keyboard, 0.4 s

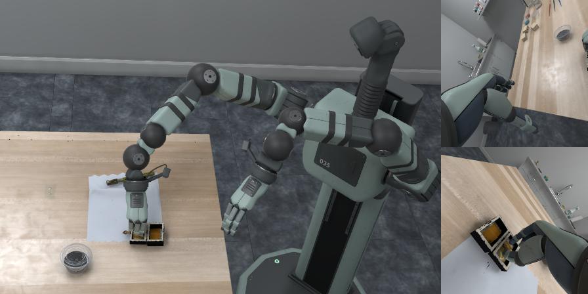R -48 1431 1204, 0 100 0, 12 0 -99, 7, tips 13 25 104, 13 53 105, 5 37 62, -9 34 55. L 188 1213 1084, 0 100 0, 62 0 78, 81, tips 13 10 103, 18 -89 104, 3 -89 105, -11 -90 102. Camera 1460, 8 67 73, 99 -12 0

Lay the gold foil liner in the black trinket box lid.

R> r17
